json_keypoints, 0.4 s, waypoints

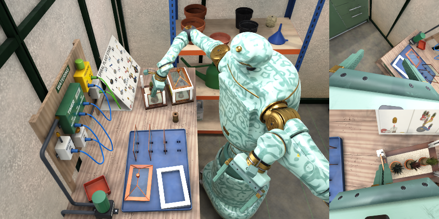R 427 -385 101, 40 -6 -91, -14 -99 0, 2. L 416 431 363, 63 9 -77, 27 -96 11, 110. Base. Camera 708 756 1154, -20 -67 -71, -94 34 -5
{"right": {"points": [378.8, -378.0, 211.1, 428.6, -374.0, 101.4, 425.4, -395.6, 101.4]}, "left": {"points": [340.1, 420.5, 455.4, 433.2, 369.2, 369.8, 398.2, 493.6, 355.9]}, "base": [0.0, 0.0, 0.000]}

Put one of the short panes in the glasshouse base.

{"right": {"points": [378.3, -377.7, 209.6, 429.0, -367.2, 100.0, 423.9, -401.7, 99.9]}, "left": {"points": [340.0, 420.6, 455.4, 433.1, 369.3, 369.8, 398.1, 493.7, 355.9]}, "base": [0.0, 0.1, 0.000]}
